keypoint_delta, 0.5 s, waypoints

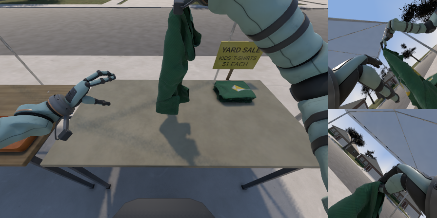R 48 46 455, -19 66 73, -16 -75 64, 0, tips 12 31 105, 18 41 105, 3 41 105. L -176 249 307, 70 45 55, -35 89 -29, 81, tips 13 10 103, 18 -89 104, 3 -90 105. Base. Head 0 41. Camera 588, 0 74 68, 100 0 0

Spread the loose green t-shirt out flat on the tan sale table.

R501500500499500499499500499t506540476i497476485m502487492 L500500500500500500500500500 B500500500
